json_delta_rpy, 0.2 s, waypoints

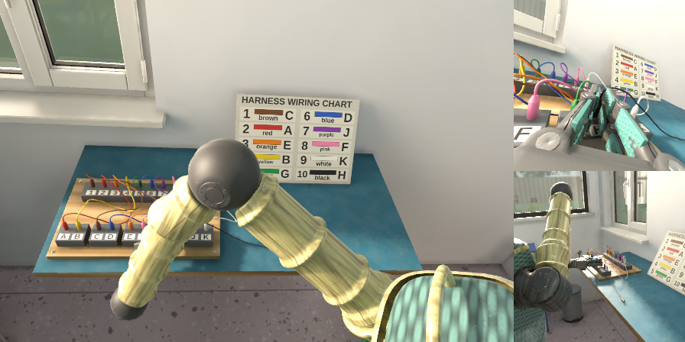R 705 -183 80, 34 -94 2, -94 -34 -1, 11. Base. Camera 203 245 931, 37 -62 -69, -81 -58 10

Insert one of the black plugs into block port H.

{"arm": {"position": {"x": 0.1, "y": -0.1, "z": -6.2}, "rotation": {"roll": 0.3, "pitch": 0.3, "yaw": 0.0}, "grip": 0.01}, "base": {"forward": -0.2, "left": 0.0, "turn_left": 0.0}}
